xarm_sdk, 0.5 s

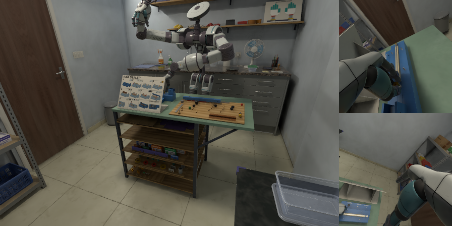R 649 -220 1495, 0 0 -100, 100 0 0, 119, tips 21 -14 152, 30 130 154, 6 130 155. L 625 -12 913, 0 2 -100, -56 83 1, 9, tips 22 -44 153, 34 -73 155, 8 -74 153. Base. Camera 1834 1043 1395, -70 -58 -41, -63 78 -4
right.set_servo_cartesian([649.1, -220.3, 1495.0, 180.0, 0.0, 90.1])
right.set_gripper_position(850)
right.move_thumb(21.3, -13.6, 151.9)
right.move_index(30.0, 129.6, 153.6)
right.move_middle(5.7, 130.3, 154.5)
left.set_servo_cartesian([625.2, -11.8, 913.2, 179.2, 0.9, -145.8])
left.set_gripper_position(64)
left.move_thumb(22.2, -43.9, 152.8)
left.move_index(34.1, -72.8, 154.8)
left.move_middle(8.3, -73.8, 153.5)
base.move(0.0, 0.0, 0.0)

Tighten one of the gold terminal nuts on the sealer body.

right.set_servo_cartesian([649.5, -220.7, 1494.6, 180.0, -0.1, 90.1])
right.move_thumb(21.2, -13.5, 151.9)
left.set_servo_cartesian([626.3, -12.3, 914.0, 179.6, 0.2, -177.5])
left.set_gripper_position(0)
left.move_thumb(21.4, -55.5, 149.4)
left.move_index(32.6, -66.0, 152.5)
left.move_middle(8.3, -70.2, 152.0)
base.move(0.0, 0.1, 0.0)
